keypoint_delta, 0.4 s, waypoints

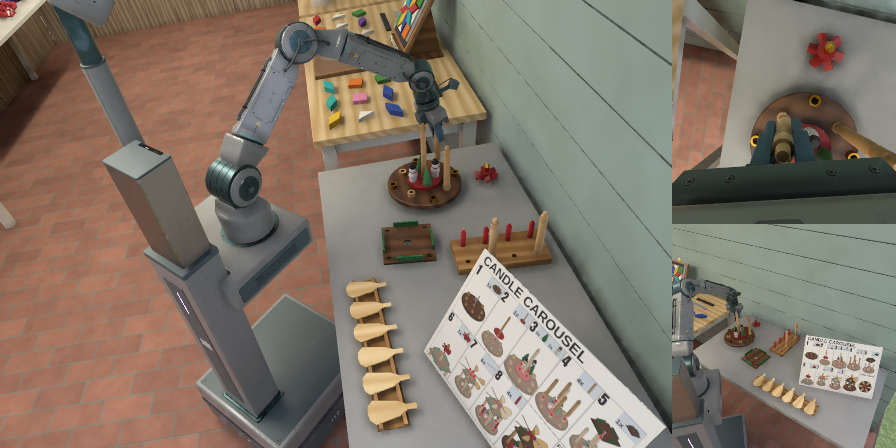R 192 875 1300, 23 97 10, 39 0 -92, 18. Base. Camera 1027, -10 67 73, 99 14 0

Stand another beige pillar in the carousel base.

R497500503507501486493501517 B500500500
